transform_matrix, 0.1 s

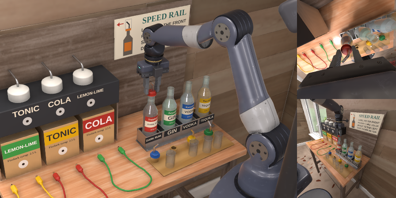R 565 -71 248, 1 -1 -100, -41 -91 0, 35. Base. Camera -289 1112 1125, 50 -68 -53, -79 -61 5
matrix: 0.912 -0.409 0.010 0.565 -0.409 -0.912 -0.005 -0.071 0.011 0.001 -1.000 0.248; gripper: 0.035
base: 0.000 0.000 0.000

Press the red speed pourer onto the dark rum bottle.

matrix: 0.913 -0.409 0.008 0.564 -0.409 -0.913 -0.006 -0.072 0.010 0.002 -1.000 0.247; gripper: 0.044
